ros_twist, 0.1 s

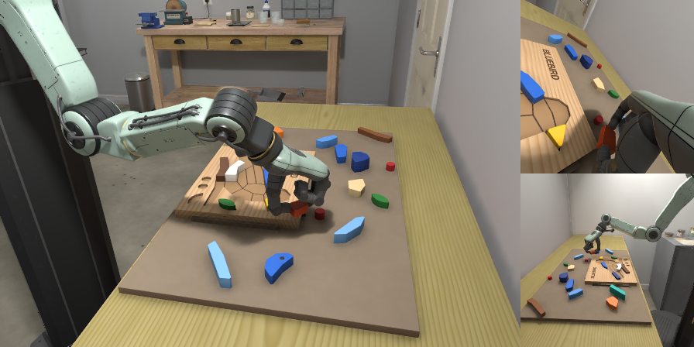R 588 309 63, 2 3 -100, 32 95 4, 19, tips 23 30 129, 23 82 131, 8 54 76, -13 51 67. Base. Camera 1062 -184 509, -68 57 -47, 66 75 -4

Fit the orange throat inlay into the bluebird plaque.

twist: {linear: {x: -0.101, y: 0.003, z: 0.000}, angular: {x: -0.03, y: -0.01, z: 0.74}}
gripper: {position: 0.003}
thumb: {thumb_x: 0.000, thumb_y: 0.000, thumb_z: 0.000}
index: {index_x: 0.000, index_y: 0.000, index_z: 0.000}
middle: {middle_x: 0.000, middle_y: 0.000, middle_z: 0.000}
ring: {ring_x: 0.000, ring_y: 0.000, ring_z: 0.000}
cmd_vel: {linear: {x: 0.000, y: 0.000}, angular: {z: 0.00}}
